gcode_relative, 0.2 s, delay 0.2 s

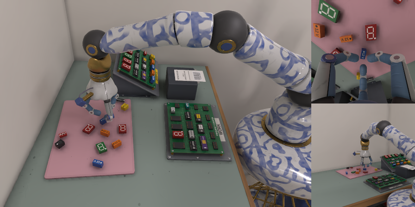R 661 -16 38, -1 0 -100, 49 -87 0, 22, tips 0 -19 133, 16 10 133, -16 10 133. Base. Camera 525 597 594, -3 -78 -63, -100 0 6

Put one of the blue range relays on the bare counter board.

G91 G1 X0.0 Y0.2 Z-0.4 A-0.5 B-0.2 C-0.6 S22.2
